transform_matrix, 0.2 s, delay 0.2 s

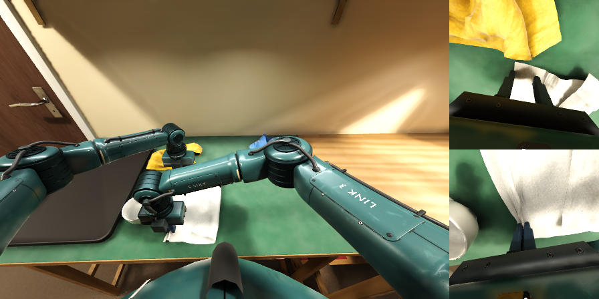R 325 167 813, 0 1 -100, 0 -100 -1, 2. L 540 174 814, 0 2 -100, -1 -100 -2, 37. Base. Head 0 40. Camera 114 0 1311, 77 0 -64, 0 -100 0
right matrix: 1.000 0.003 -0.002 0.325 0.003 -1.000 0.008 0.167 -0.002 -0.008 -1.000 0.813; gripper: 0.002
left matrix: 1.000 -0.007 0.005 0.540 -0.007 -1.000 0.016 0.174 0.005 -0.016 -1.000 0.814; gripper: 0.037
base: 0.000 0.000 0.000
head: 0.000 0.697

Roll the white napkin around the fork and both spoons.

right matrix: 1.000 0.003 -0.004 0.326 0.003 -1.000 0.006 0.167 -0.004 -0.006 -1.000 0.811; gripper: 0.000
left matrix: 1.000 -0.007 0.000 0.540 -0.007 -1.000 0.004 0.175 0.000 -0.004 -1.000 0.810; gripper: 0.032
